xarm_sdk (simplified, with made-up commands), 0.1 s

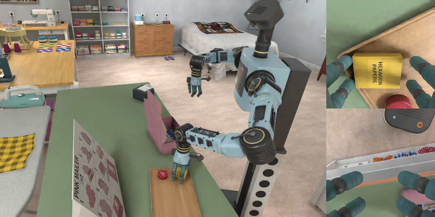R 327 -198 1029, 0 0 -100, -26 96 0, 37, tips 18 -27 111, 19 27 111, -19 26 111, -19 -26 111. L 362 320 887, 0 0 -100, 24 97 0, 74, tips 19 46 131, 19 -45 131, -19 -45 131, -19 45 131. Base. Camera 369 1104 1655, 10 -87 -49, -99 -13 4
right.set_servo_cartesian([326.6, -198.0, 1029.3, 179.9, 0.0, -164.7])
right.set_gripper_position(282)
right.move_thumb(18.5, -26.6, 110.9)
right.move_index(18.6, 26.6, 110.9)
right.move_middle(-18.6, 26.4, 110.7)
right.move_ring(-18.6, -26.4, 110.7)
left.set_servo_cartesian([362.3, 319.8, 887.3, -179.9, -0.3, 166.4])
left.set_gripper_position(566)
left.move_thumb(18.6, 45.6, 131.2)
left.move_index(18.6, -44.9, 131.2)
left.move_middle(-18.6, -45.2, 131.2)
left.move_ring(-18.6, 45.1, 131.2)
base.move(0.0, 0.0, 0.0)

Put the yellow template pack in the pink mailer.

right.set_servo_cartesian([326.9, -197.9, 1029.2, 179.9, 0.0, -164.7])
right.move_thumb(18.5, -27.1, 111.3)
right.move_index(18.6, 26.9, 111.0)
right.move_middle(-18.6, 26.4, 110.2)
right.move_ring(-18.6, -26.4, 110.6)
left.set_servo_cartesian([365.7, 331.3, 886.0, -179.9, 0.0, 166.4])
left.set_gripper_position(589)
left.move_thumb(18.6, 46.8, 131.2)
left.move_index(18.6, -46.9, 131.2)
left.move_middle(-18.6, -47.3, 131.2)
left.move_ring(-18.6, 47.0, 131.2)
base.move(0.0, -0.1, 0.0)
